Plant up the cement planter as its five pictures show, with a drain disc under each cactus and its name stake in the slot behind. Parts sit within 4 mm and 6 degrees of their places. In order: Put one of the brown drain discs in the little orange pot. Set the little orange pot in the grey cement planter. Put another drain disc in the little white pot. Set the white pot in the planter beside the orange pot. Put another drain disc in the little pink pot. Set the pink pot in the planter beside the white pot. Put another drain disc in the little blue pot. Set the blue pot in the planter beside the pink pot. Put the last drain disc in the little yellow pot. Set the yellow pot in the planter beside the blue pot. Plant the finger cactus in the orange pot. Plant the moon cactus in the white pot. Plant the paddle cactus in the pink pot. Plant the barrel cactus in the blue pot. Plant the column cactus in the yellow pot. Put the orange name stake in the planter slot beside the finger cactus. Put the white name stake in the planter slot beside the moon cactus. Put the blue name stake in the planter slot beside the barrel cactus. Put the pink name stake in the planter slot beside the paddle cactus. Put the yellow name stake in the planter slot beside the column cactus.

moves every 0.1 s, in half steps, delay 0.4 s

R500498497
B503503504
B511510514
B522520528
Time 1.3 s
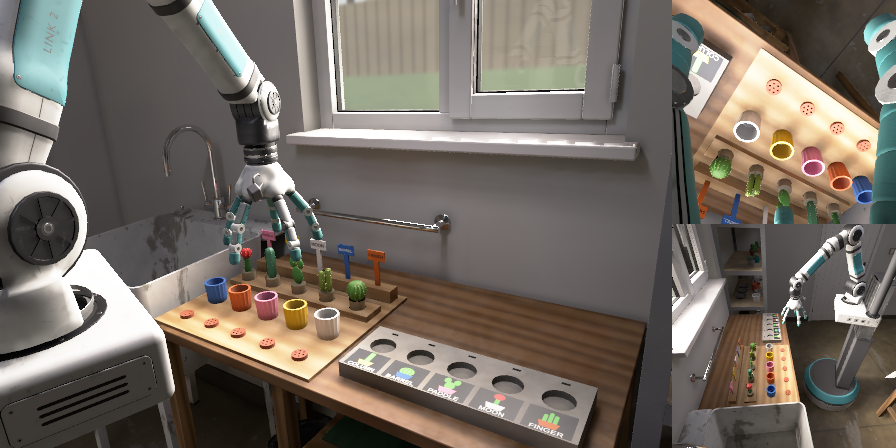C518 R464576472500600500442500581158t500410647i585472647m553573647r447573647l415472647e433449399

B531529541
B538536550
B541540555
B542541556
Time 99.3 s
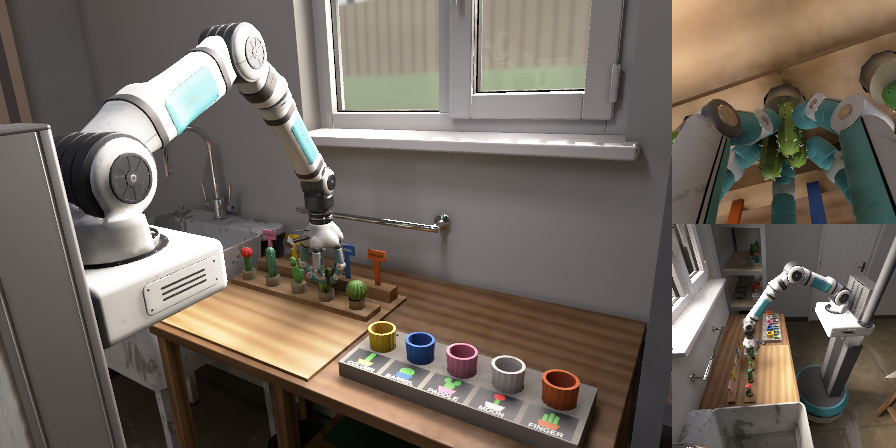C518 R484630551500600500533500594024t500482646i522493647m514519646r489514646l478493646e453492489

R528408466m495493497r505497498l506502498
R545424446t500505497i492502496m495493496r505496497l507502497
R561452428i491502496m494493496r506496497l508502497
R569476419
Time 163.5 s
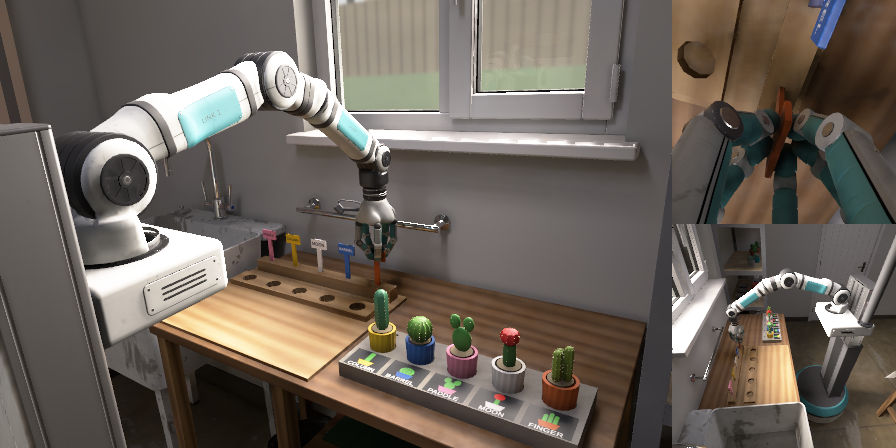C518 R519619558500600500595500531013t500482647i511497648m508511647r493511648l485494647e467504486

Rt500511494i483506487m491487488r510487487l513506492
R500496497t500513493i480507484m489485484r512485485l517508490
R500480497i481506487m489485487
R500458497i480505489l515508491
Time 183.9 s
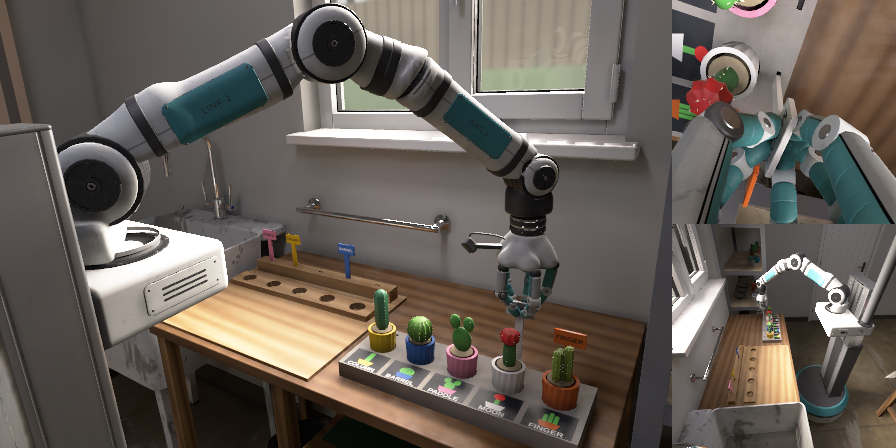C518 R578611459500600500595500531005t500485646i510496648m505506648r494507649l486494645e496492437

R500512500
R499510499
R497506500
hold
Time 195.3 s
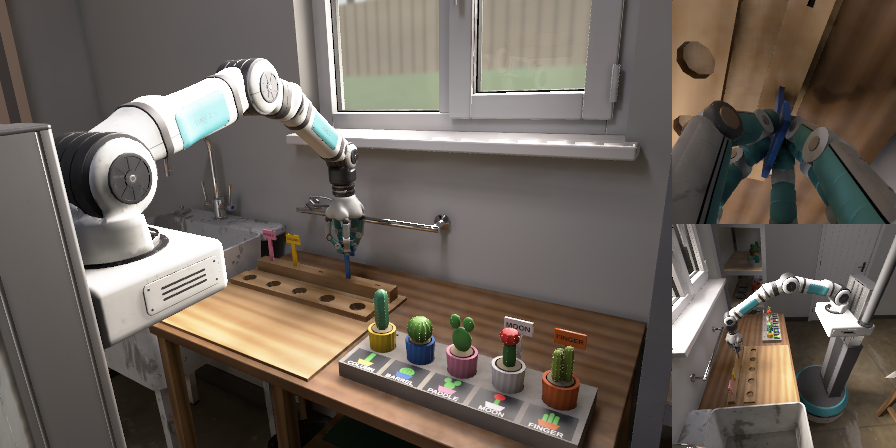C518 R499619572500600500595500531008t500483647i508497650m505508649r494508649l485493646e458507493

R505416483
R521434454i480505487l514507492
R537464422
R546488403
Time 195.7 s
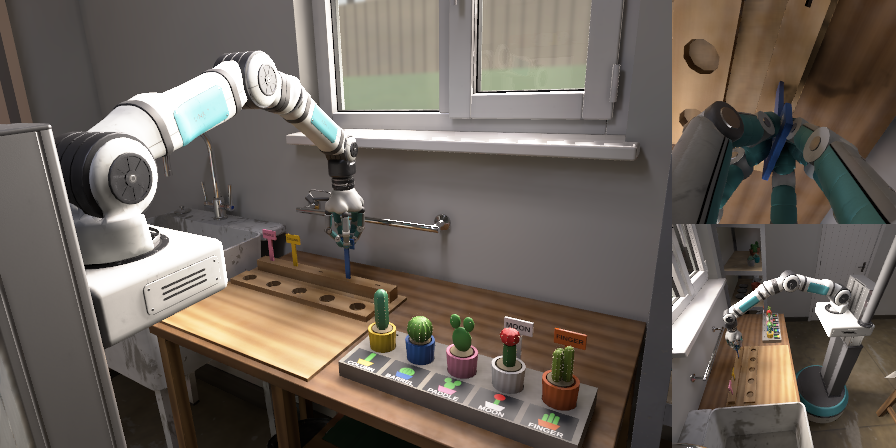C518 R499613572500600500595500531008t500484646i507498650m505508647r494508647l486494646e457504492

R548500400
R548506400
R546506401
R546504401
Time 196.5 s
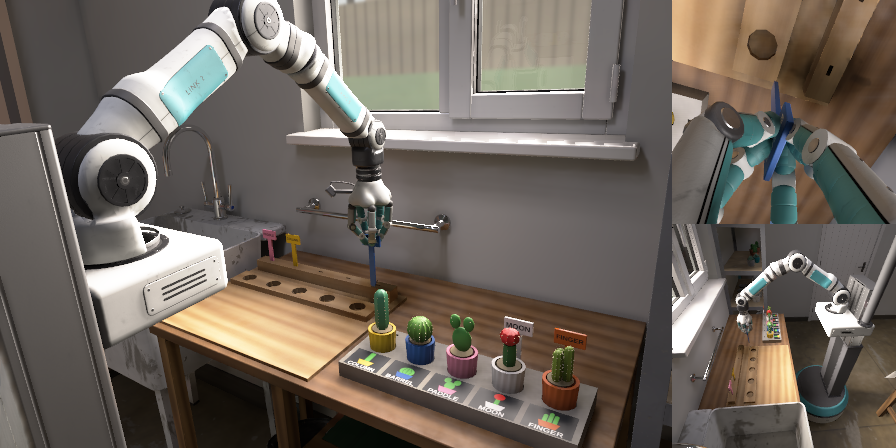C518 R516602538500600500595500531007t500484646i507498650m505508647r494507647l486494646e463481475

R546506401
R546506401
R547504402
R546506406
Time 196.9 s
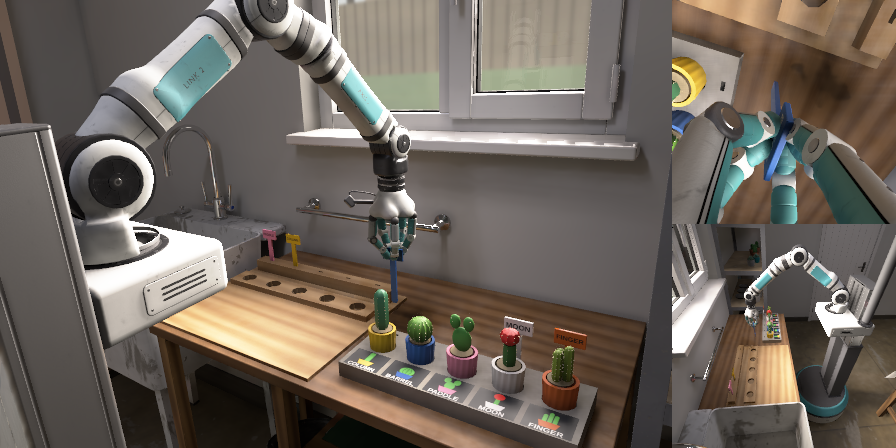C518 R527604517500600500595500531007t500484646i507498650m505508647r494508647l486494646e469475465

R539512414
R523522445
R508530477i478504487
R501520496
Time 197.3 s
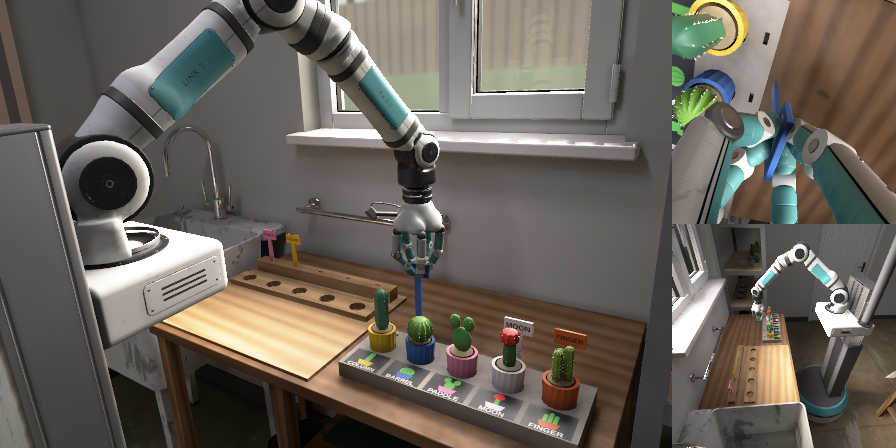C518 R538605495500600500595500531007t500484646i507498650m505508647r494508647l486494646e474473455

R499506499
hold
hold
hold
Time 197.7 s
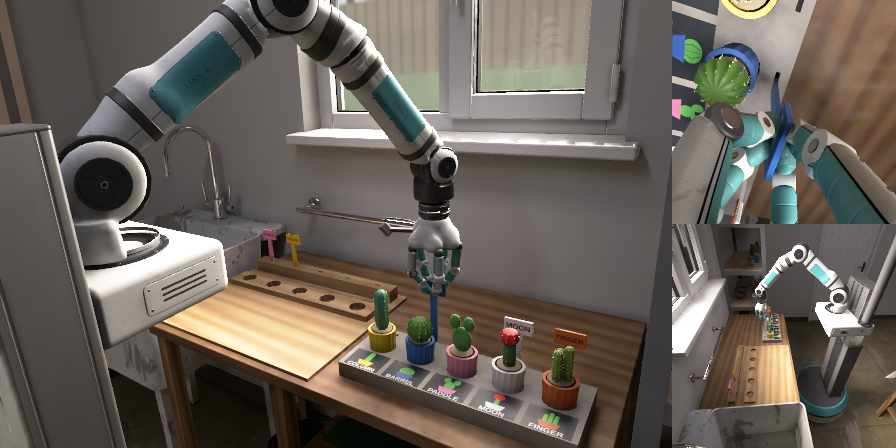C518 R542611485500600500595500531007t500484646i507498650m505508647r494508647l486494646e479475450

hold
R499498501
R497498503
Ri477504486l512508493
hold
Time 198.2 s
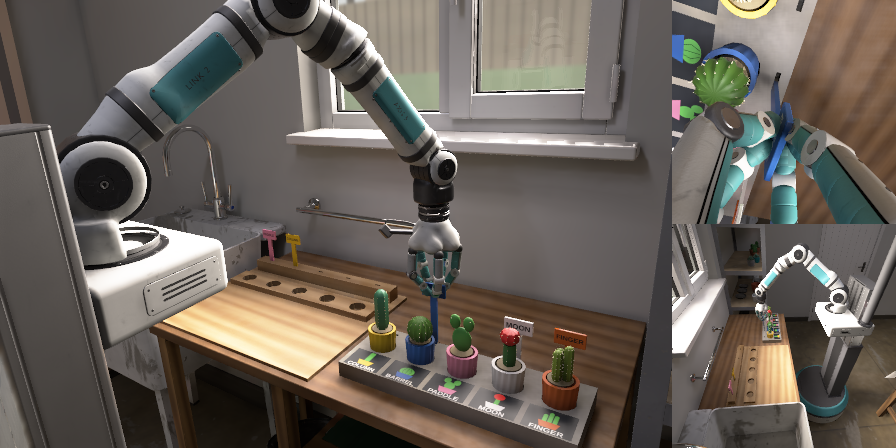C518 R542611485500600500595500531007t500484646i507498650m505508647r494508647l486494646e480476451

hold
R493500502
R490502505
R492502503
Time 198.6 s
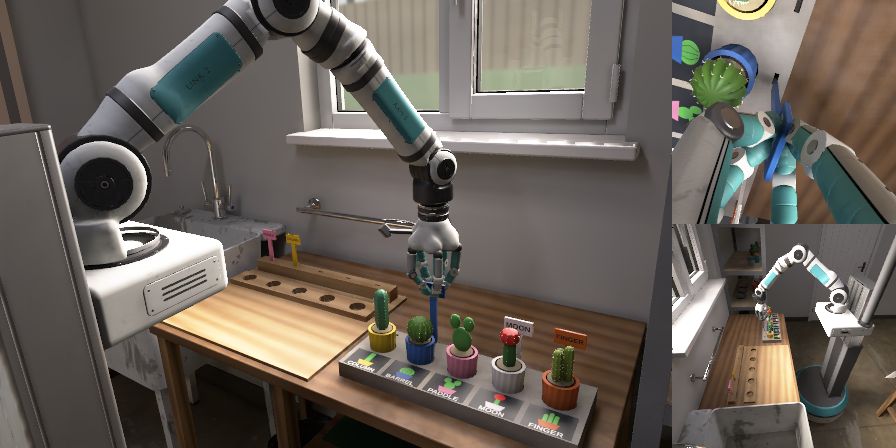C518 R542611486500600500595500531007t500484646i507498650m505508647r494508647l486494646e479476451

hold
hold
hold
R503502497
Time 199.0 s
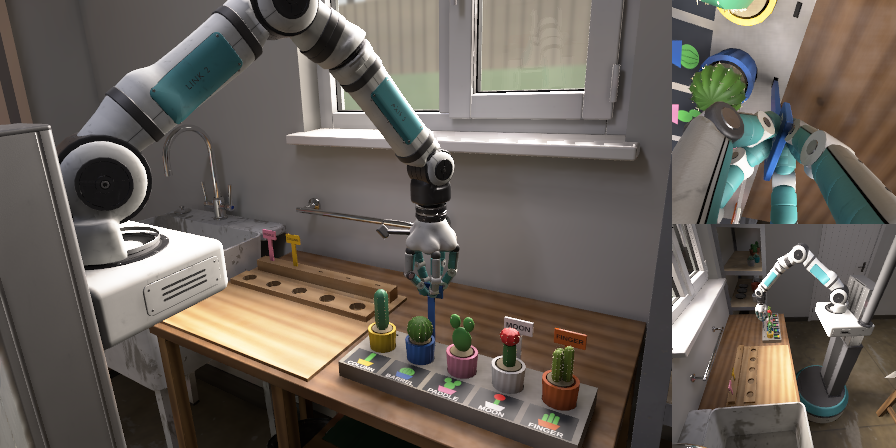C518 R541611487500600500595500531007t500484646i507498650m505508647r494508647l486494646e479476451

R506506497
R503510497t500510495i476503485
R500508500
R499504499
hold
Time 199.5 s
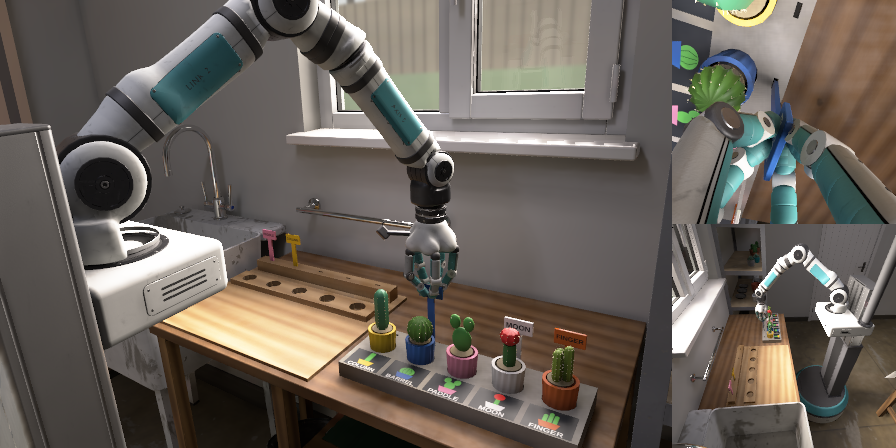C518 R541612487500600500595500531007t500484646i507498650m505508647r494508647l486494646e479476452

hold
hold
R497512494504498498500
R495522490508498497500
R495522490
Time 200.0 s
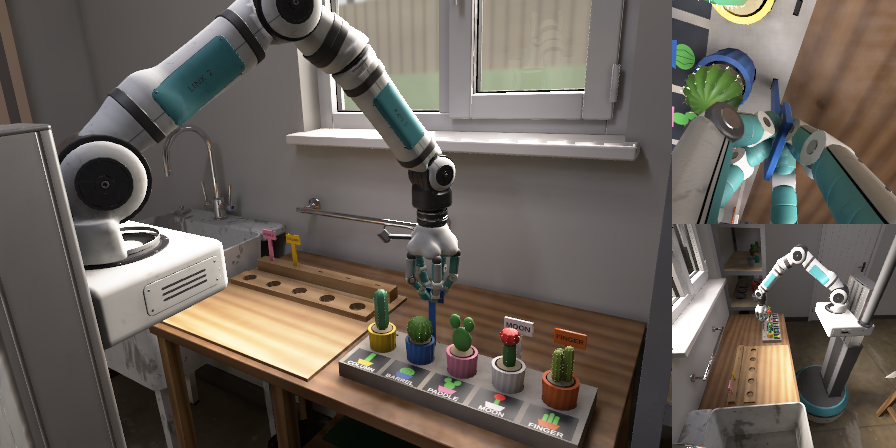C518 R542614487500600500595500531007t500484646i507498650m505508647r494507647l486494646e480477452

R497516494504500498500
R499510499
R499502499
hold
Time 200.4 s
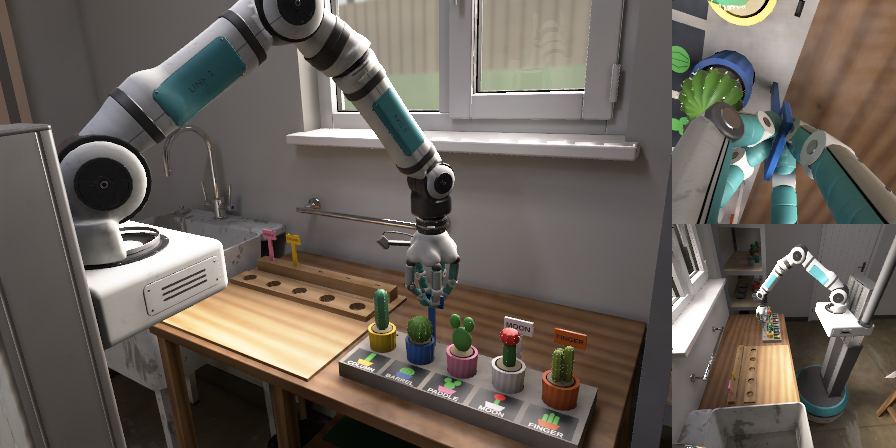C518 R541617486501600504595498531007t500484646i507498650m505508647r494507647l485494646e481478451

hold
Rt500507497i481503489m492489492r508489492l509506495
Rt500502499i493501497m497496498r503496498l503502499
Rt500499500i500500499m500501500r500501500l499500500
Ri501500498
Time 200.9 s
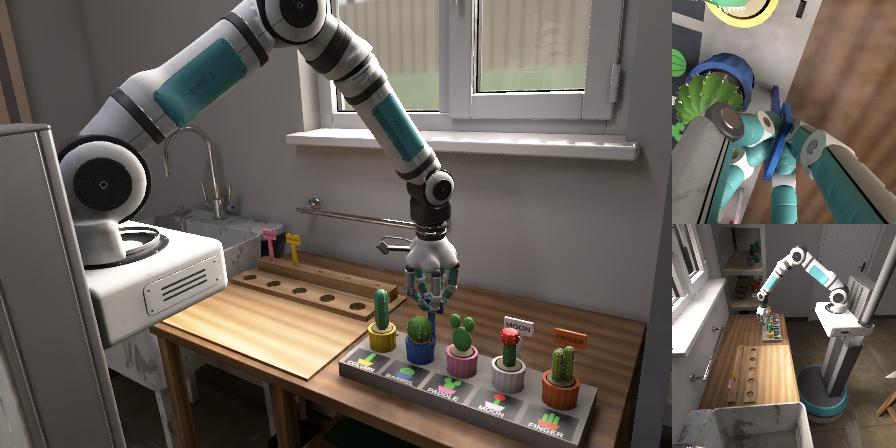C518 R541619485501600505595497532008t500484647i507498650m505508647r494508647l485494646e482479451

Ri501499497m500500499r499500499
Rt500499500i501499498r499500499l499500500
Rt500497500i503498499m501501499r498502500l497500500
Rt500493500i508497499m504505499r495506500l492499500
Rt500489499i515494497m507509498r492511499l488498499
Ri516494498m507509499l490498500
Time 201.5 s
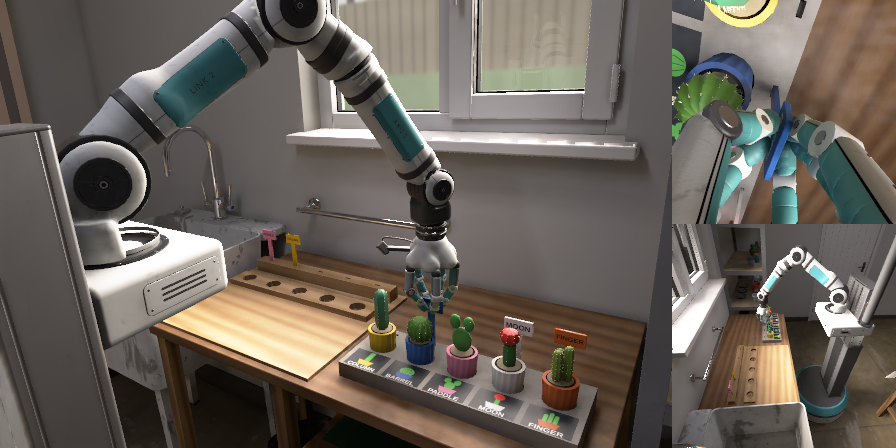C518 R541619485501600505595497532012t500482647i509498648m507511648r493509647l484493646e482479451

Rt500497500i510497500m505506500l495499501
Rt500502500i503499501r498503500l500500501
Rl503501500
Rt500503500
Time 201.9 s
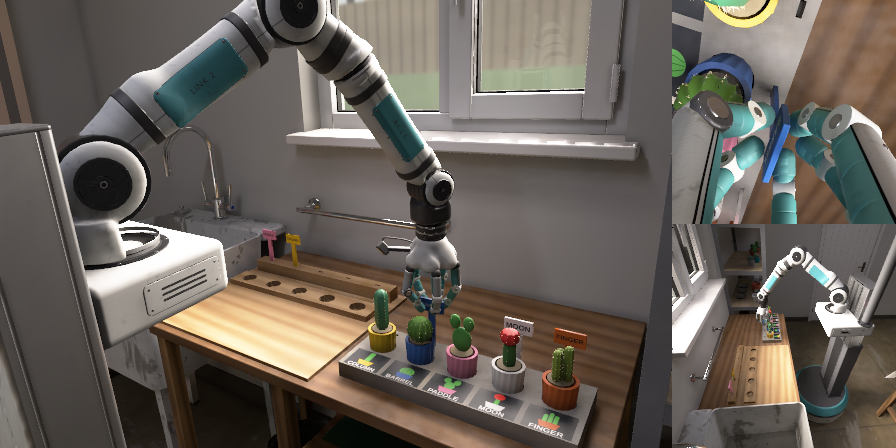C518 R541619485501600505595497532028t500473646i518494646m511516646r488516646l476492646e482479451

Rl502501500
hold
hold
hold
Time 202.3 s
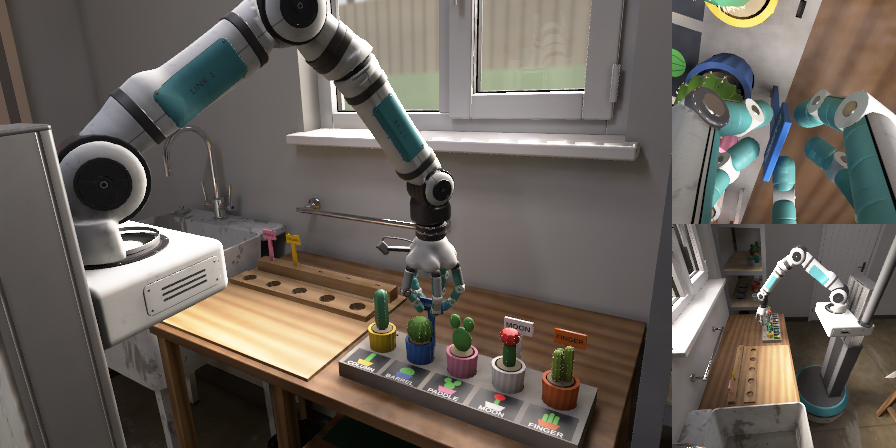C518 R541619485501600505595497532035t500473646i524492646m514520647r485520646l475491647e482479451

R499482499
R499466499
R499454499
R497452497
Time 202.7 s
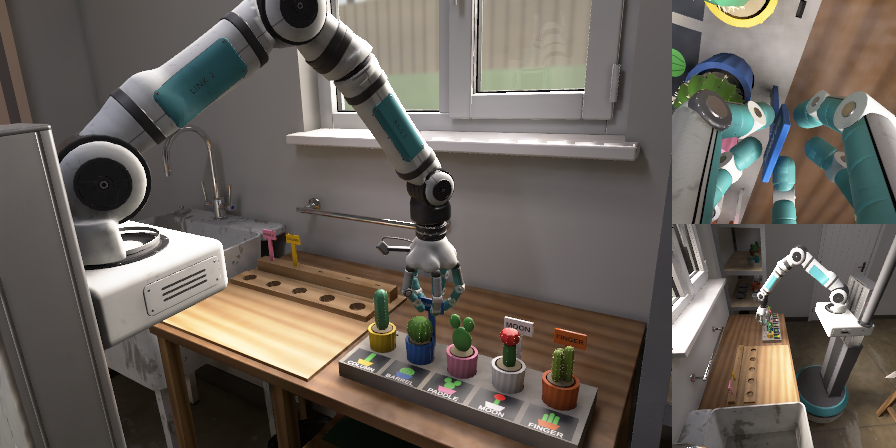C518 R541619485501600505595497532034t500475646i524492646m514520647r485520646l476492647e482479451

R499458499
R499470499
R499486499
hold
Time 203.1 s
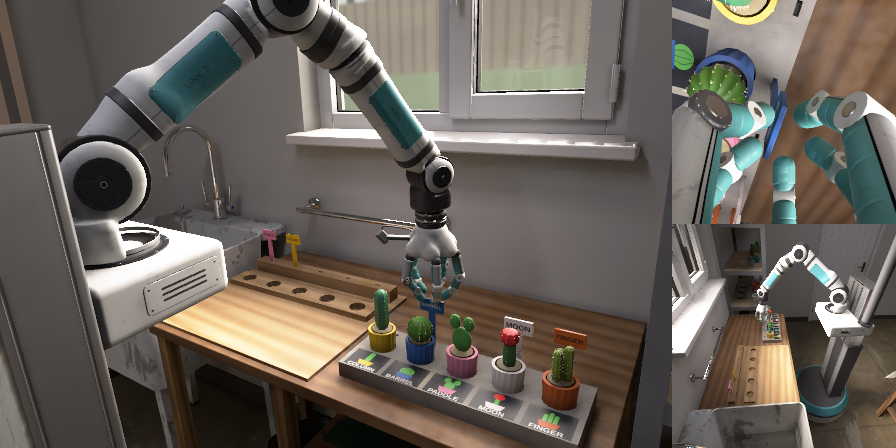C518 R541612485502600505595497532034t500475646i524492646m514520647r485520646l476492647e480475450

hold
B500504500
B501515500
R497496500 B502530500
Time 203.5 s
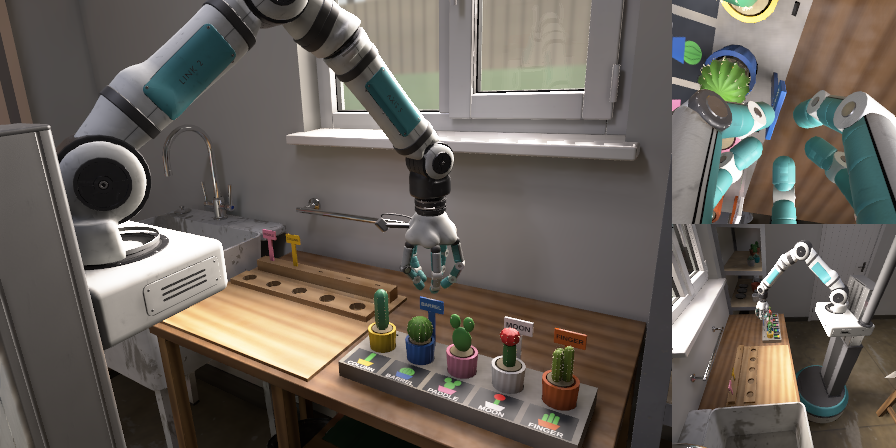C518 R541607485501600505595497532034t500475646i524492646m514520647r485520646l476492647e477472448

B504544500
B504552500
B504554501
B504549501
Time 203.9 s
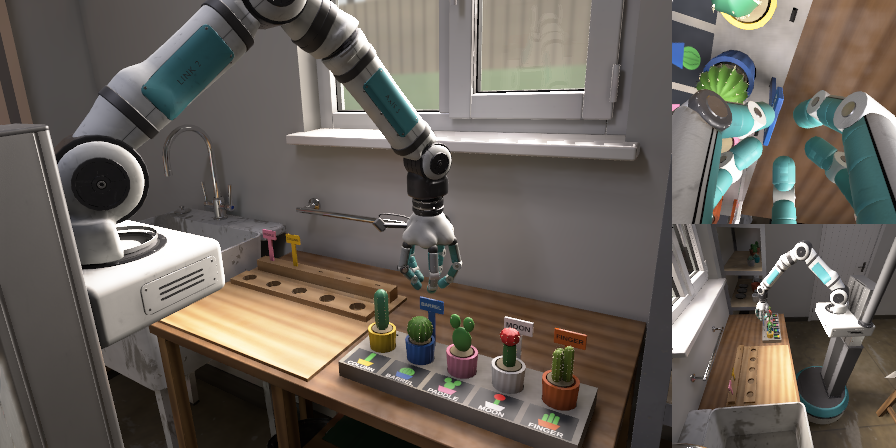C518 R539607487501600505595497531034t500475646i524492646m514520647r485520646l476492647e475472450

B504540500
B502527500
B500511500
hold
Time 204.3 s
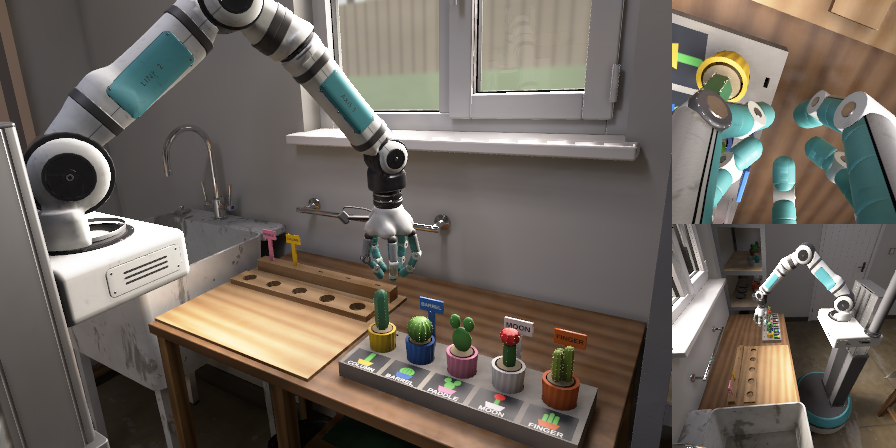C518 R520607503502600505595497532034t500475646i524492646m514520647r485520646l476492647e458471464

hold
hold
hold
hold
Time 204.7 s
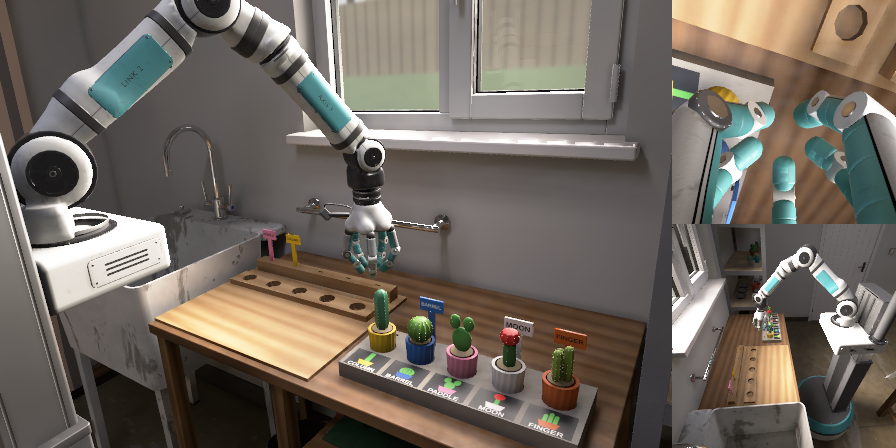C518 R512607509502600505595497532034t500475646i524492646m514520647r485520646l476492647e449472472

hold
hold
hold
R493480507t500496500i503499500m502503500r498503500l497499500
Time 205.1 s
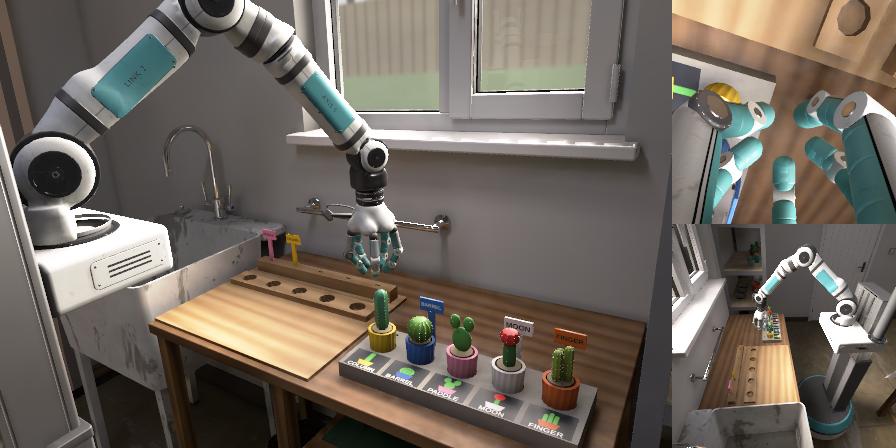C518 R513607509501600505595497532034t500475646i524492646m514520647r485520646l476492647e449472472

R482464522t500495500i505499500m503504500r497504500l496499500
R465472547l496499500
R450490571
R444500584499500501500
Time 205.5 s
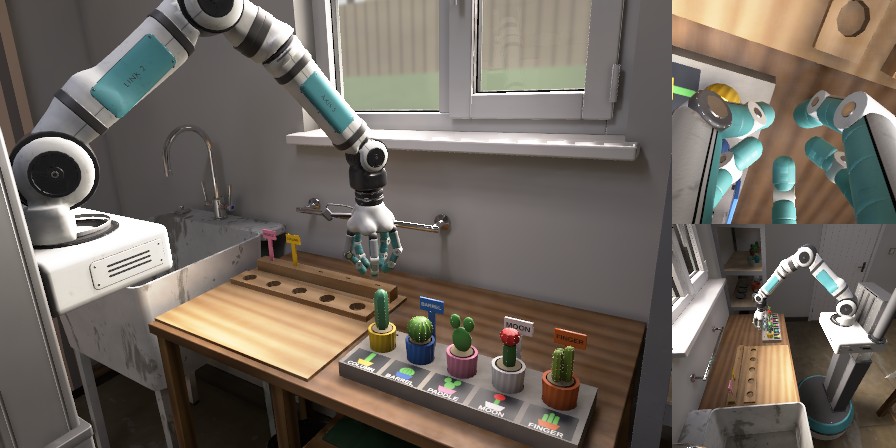C518 R513606509501600505595497532034t500475646i524492646m514520647r485520646l476492647e449472472

R443500586
R441500584
R441500584500500500500
R441500584
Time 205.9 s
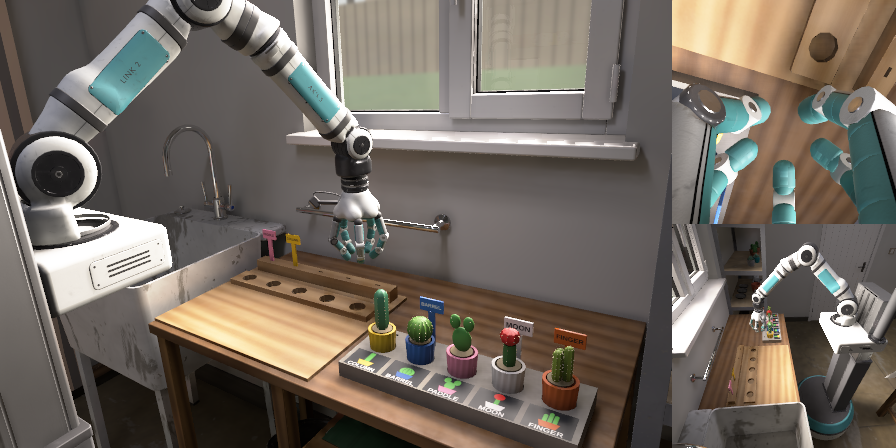C518 R505602521501600504595497532043t500470646i528491646m517524647r482524646l472491647e444469475

R442498583499500501500
R444498584
R443500586
R444500584500500500500
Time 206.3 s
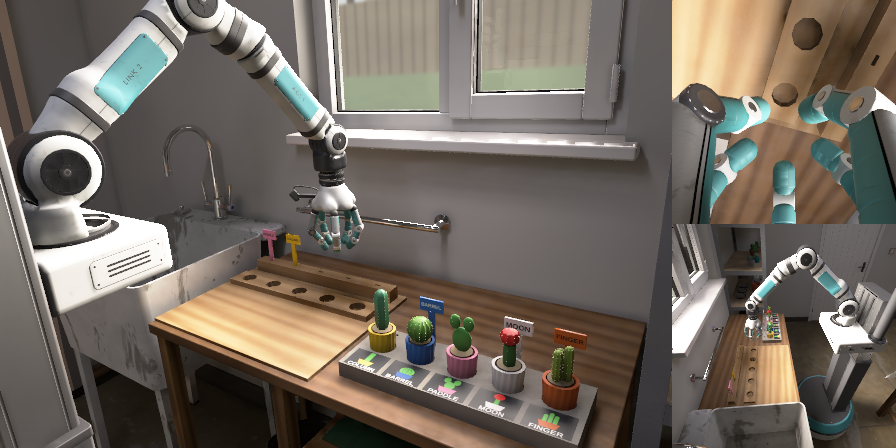C518 R492602540501600503595498532044t500470646i529491646m517524647r482524646l472491647e438470485

R442500583
R442500583
R442500583
R444500584499500501500
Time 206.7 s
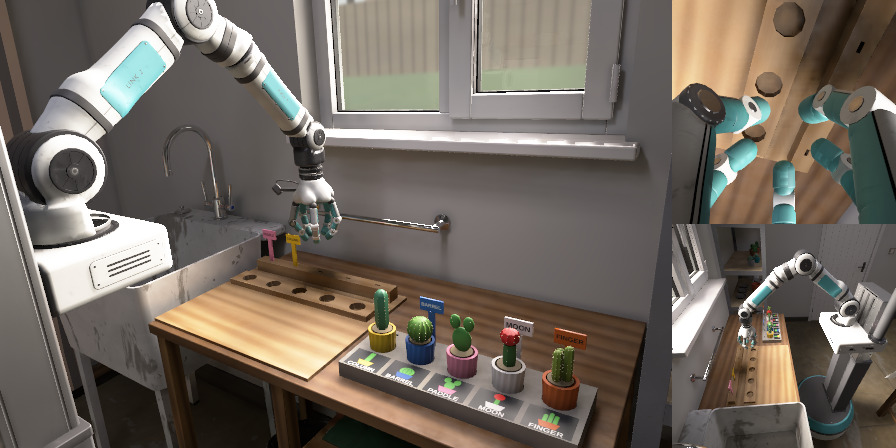C518 R479603560501600502595498532044t500470646i529491646m517524647r482524646l472491647e432473494

R444498584
R444500584
R442500583
R442500583
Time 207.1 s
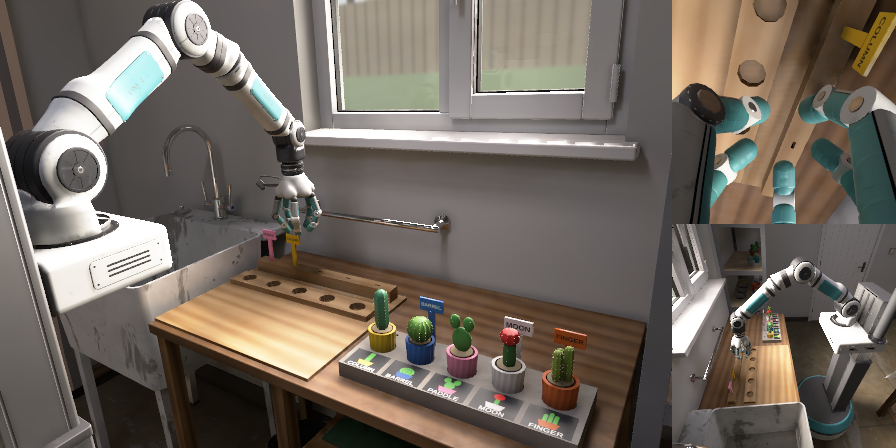C518 R466603579501600501595499531044t500470646i529491646m517524647r482524646l472491647e426479504

R445498583500502500500
R448504577
R455512567501500501500
R473524538
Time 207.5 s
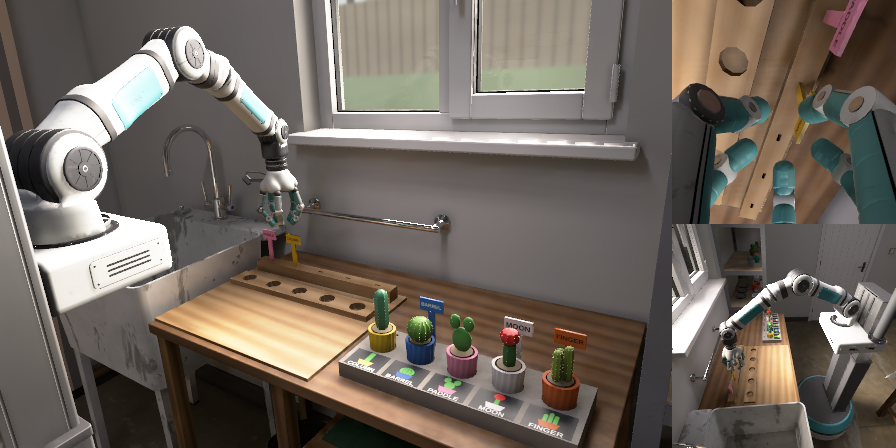C518 R452603598501600500595499531044t500470646i529491646m517524647r482524646l472491647e420489513

R491530510
R500520497
hold
hold
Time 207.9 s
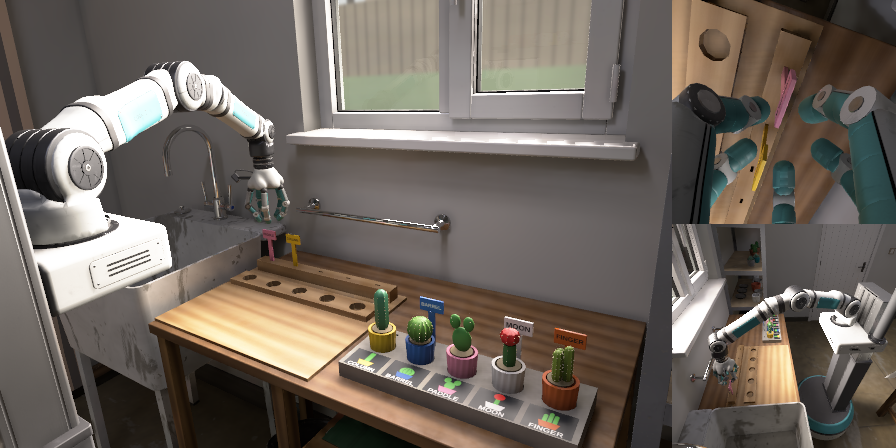C518 R441606614500600500595500531044t500470646i529491646m517524647r482524646l472491647e415505522

hold
hold
hold
R503496494
hold
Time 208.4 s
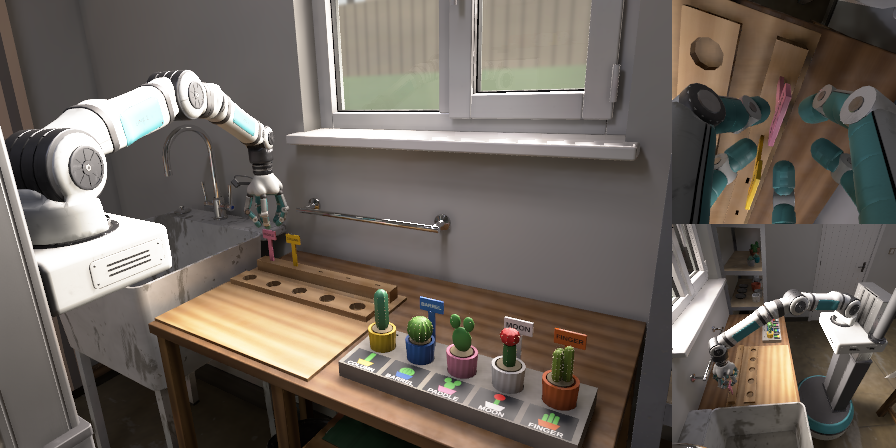C518 R441610615500600500595500531044t500470646i529491646m517524647r482524646l472491647e414509523

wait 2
R500518497
R500538497
R500542497
R500532497500500500500
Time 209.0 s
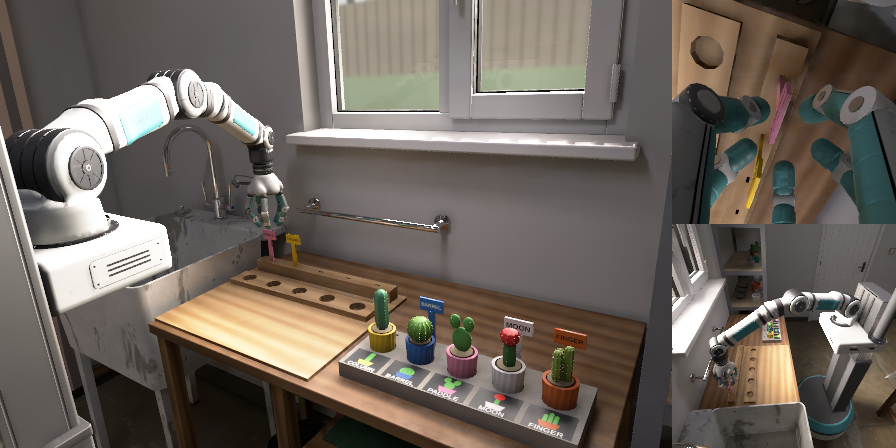C518 R441609614500600500595500531044t500470646i529491646m517524647r482524646l472491647e414509523

R500518497
hold
hold
hold
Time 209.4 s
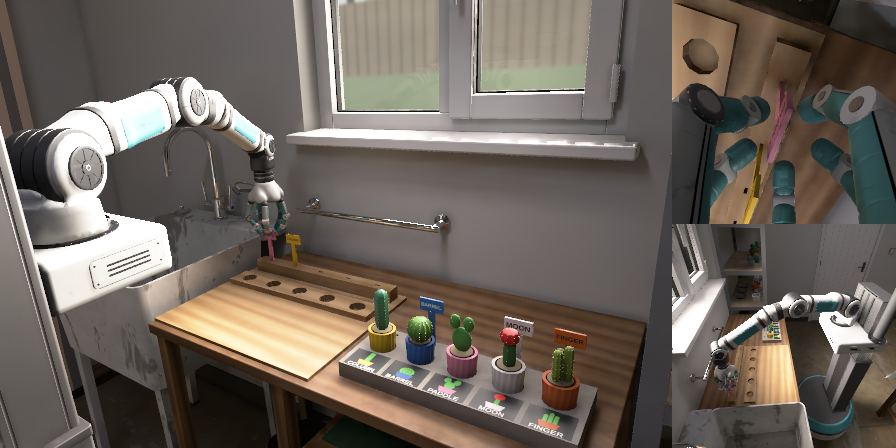C518 R441616615500600500595500531044t500470646i529491646m517524647r482524646l472491647e415514524

Rt500501500i499500500m499498500r501499500l502500500
Rt500505500i496501500m497496500r503497500l505501500
Rm497496500
Rt500505500i496501500m497496500r502497500l505502500
Rt500505500i495501500m497495500r502496500l505502500
Rt500505500i496501500m497496500r502496500l505502500
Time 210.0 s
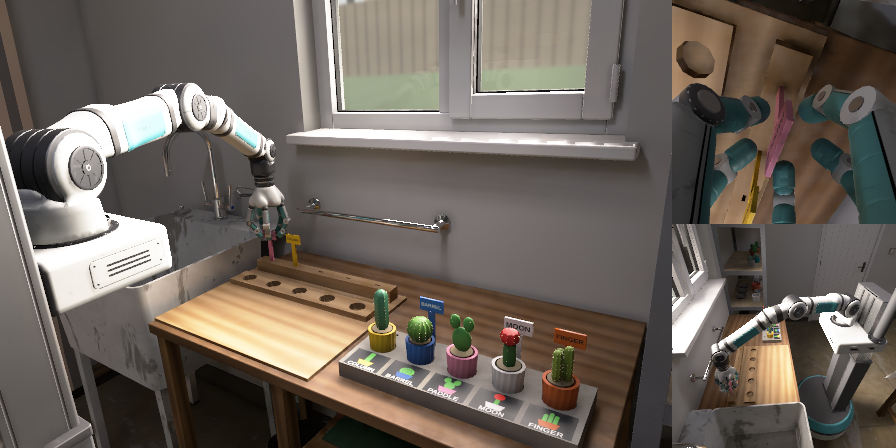C518 R441619615500600500595500531043t500470646i529491646m517524647r482524646l472491647e415516524

Rt500505500i495502500m497495500r503496500l505502500
Rt500505500i495502500m496495500r503496500l505502500
Rt500505500i495502500m496495500r503496500l506502500
Rt500505500i495502500m496495499r503496500l506502499
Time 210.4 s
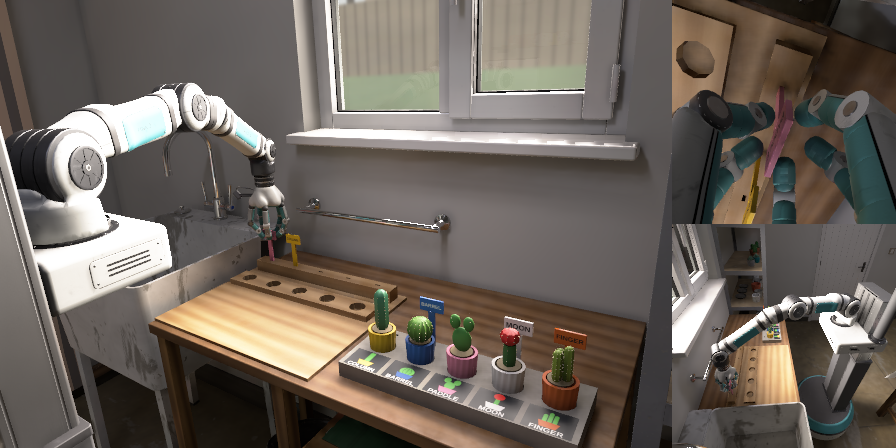C518 R441619615500600500595500531033t500476646i524492647m514519647r485521646l478493647e415516524

Rt500505500i495502500m496495499r503496500l506502499
Rt500499500i494501500m497495500r503496500l501500500
Rt500499499i494501499m497496500r503495499l500500499
Rt500499499i493501499m497496500r503494499
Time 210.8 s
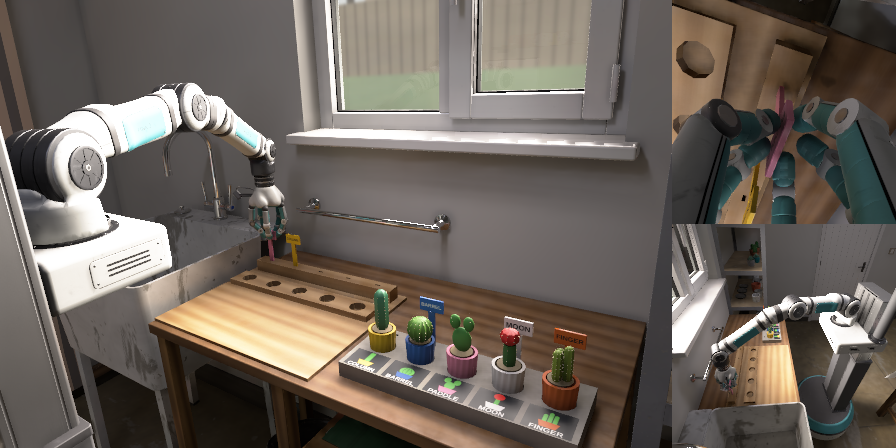C518 R441619615500600500595500531020t500483647i519494647m510514647r488516647l483495647e415516524

Ri493501499m496494502r503494499
Ri493502499
Ri492502499r504494499
Ri490503501r504494499
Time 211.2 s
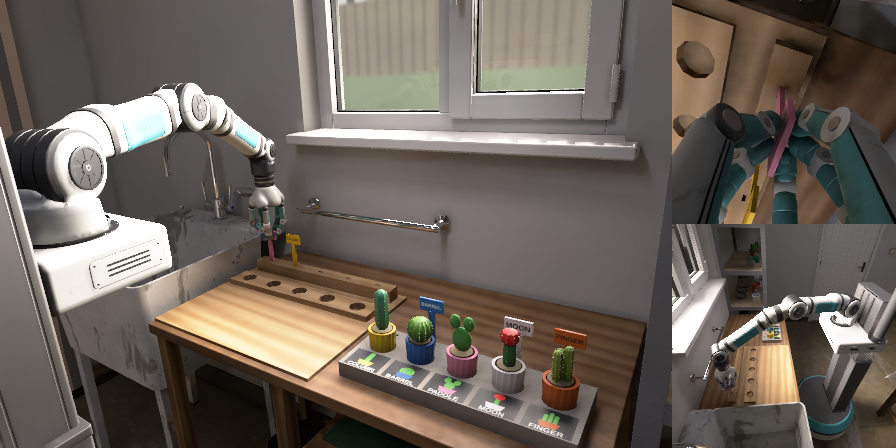C518 R441619615500600500595500531013t500483647i515496648m506509647r491514647l485495647e415516524

Rm497496498r505493501
Ri491503498m496494497r506492500l502502499
Rt500506498i487504491m492489494r507491493l508504496
Rt500510495i481506486m488483489r511486486l513506492
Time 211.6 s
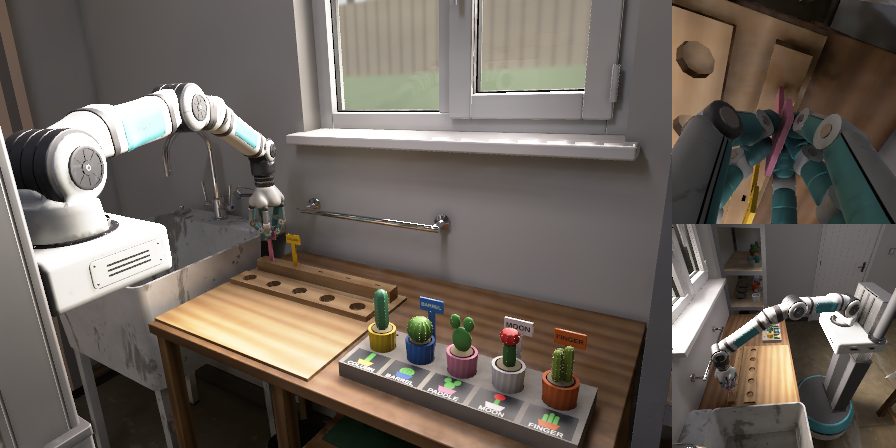C518 R441619615500600500595500531010t500483647i512496649m505507651r492511648l484494647e415516524

R498496496t500512493i479507484m487481487r512484483l516507490
R498478496t500511494r512485486
R501456496i477507488r513484487l514507492
R501430493
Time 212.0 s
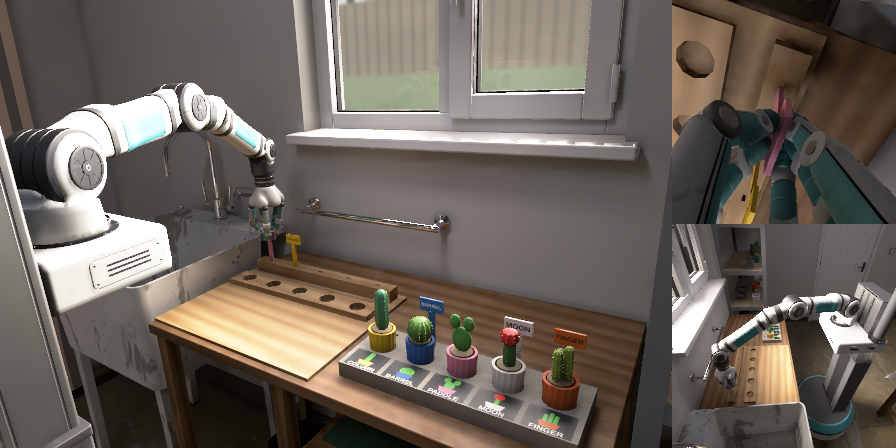C518 R441619615500600500595500531008t500482647i510496651m504506651r493509652l484493647e415516524

R502418483
R507432457
R511460429
R525480411
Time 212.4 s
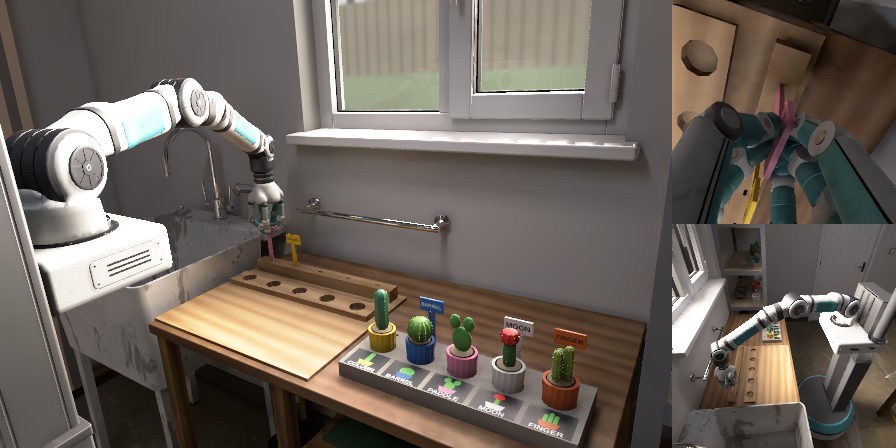C518 R441614615500600500595500531005t500485646i510497650m502504649r493509648l486494646e415512524

R539492405
R556500410
R569502419i476507486
R576502423
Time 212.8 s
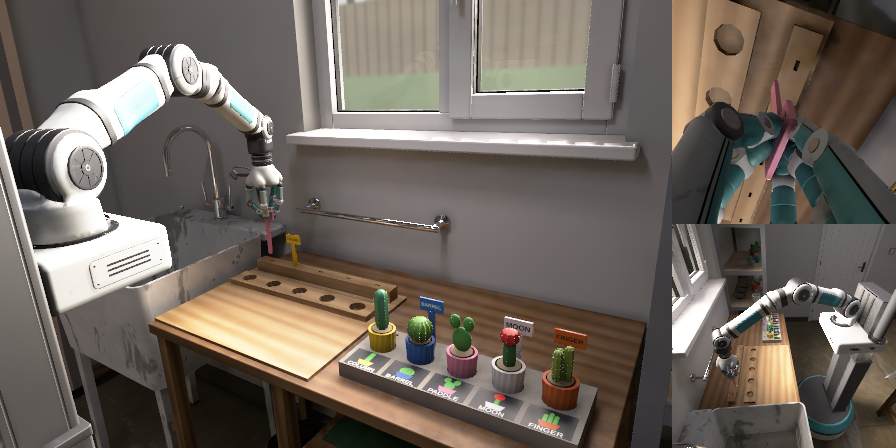C518 R443601606500600500595500531005t500485646i510498651m501504649r492509648l487494646e415494518

R576500423
R576500421
R578502422
R576502423
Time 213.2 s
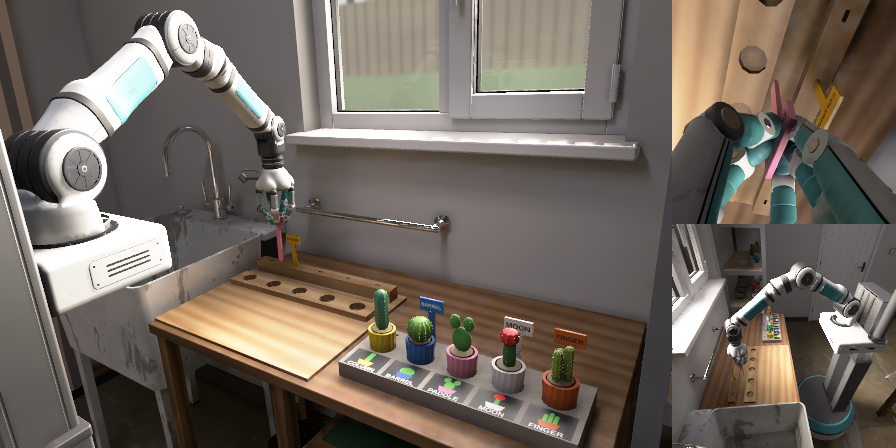C518 R455601587500600500595500531005t500485646i510498651m501504649r492509648l487494646e420482508

R576500423
R576500423i475507485l513508493
R578500425
R576502423
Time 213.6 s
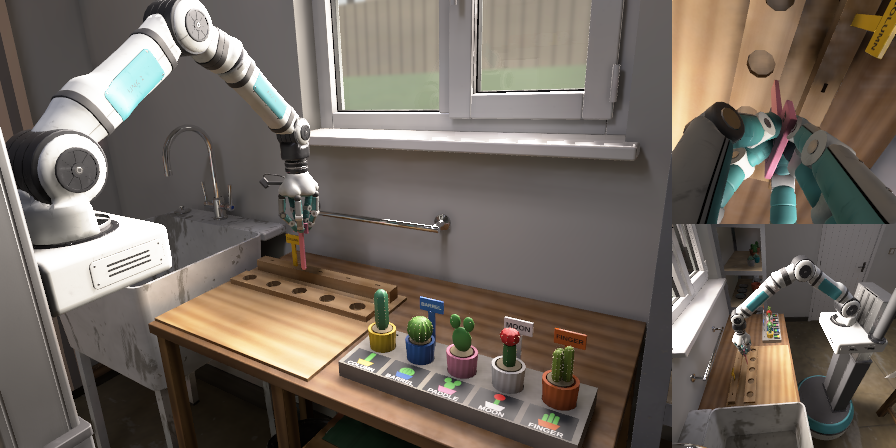C518 R472602570500600500595500531005t500485646i510498651m501504649r492509649l487494646e428478501

R576502423
R576502423
R576502423
R576502423
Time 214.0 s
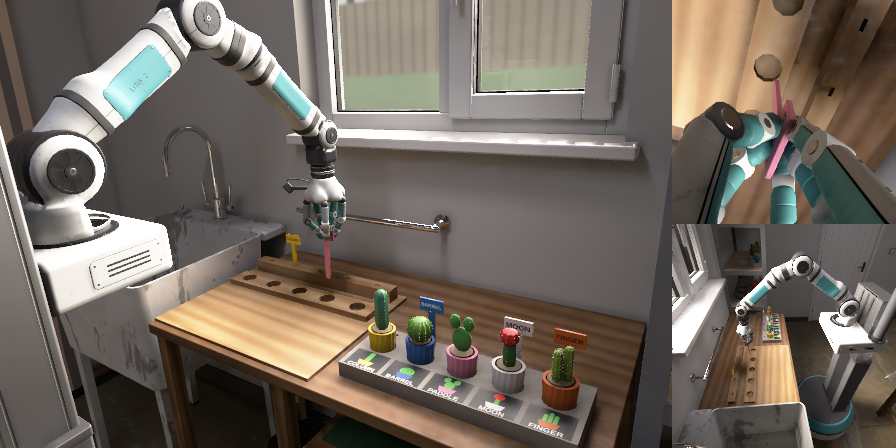C518 R489602554500600500595500531005t500485646i509498651m501504649r492509649l486494646e437476493

R576502423
R575502425
R575500425
R573502423t500509496i474506484l512508492
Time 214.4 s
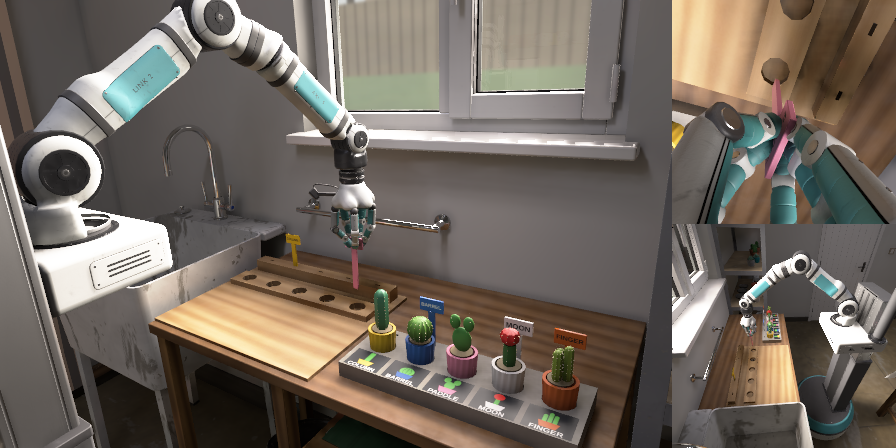C518 R507603538500600500595500531005t500485646i509498651m501504649r492509649l486494646e445477486

R575502425
R575502425
R575500425
R573500423
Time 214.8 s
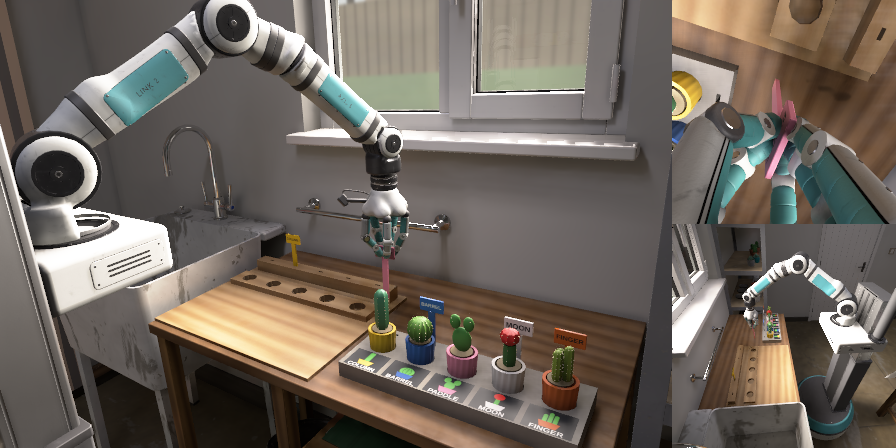C518 R524604521500600500595500531005t500485646i509498651m501504649r492509649l486494646e453481478

R572502422
R563502417
R553502410
R540500406
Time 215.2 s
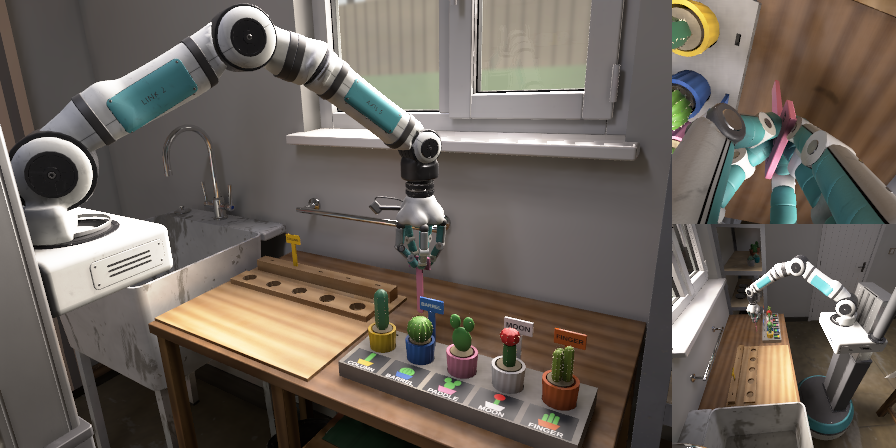C518 R541604505499600500595500531005t500485646i509498651m501504649r492509649l486494646e462488471

R526504407
R513514433
R502528469
R498524493
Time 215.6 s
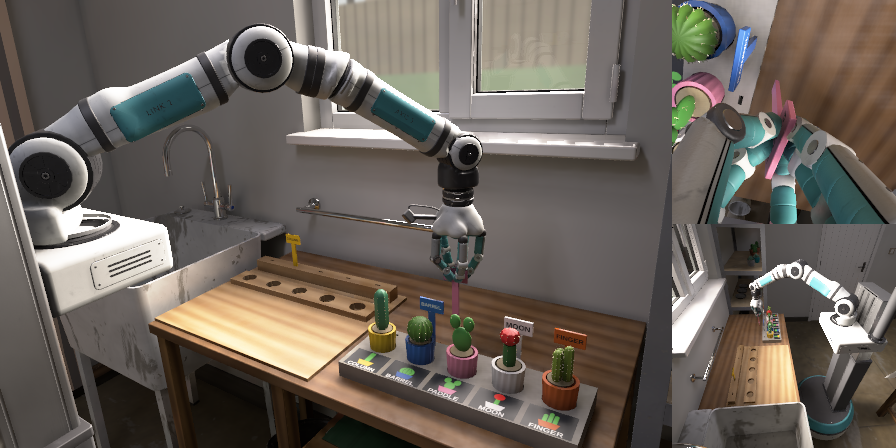C518 R556605487499600500595500531005t500485646i509498651m501504649r492509649l486494646e469496462

hold
Ri473506483l511508493
hold
R497498500
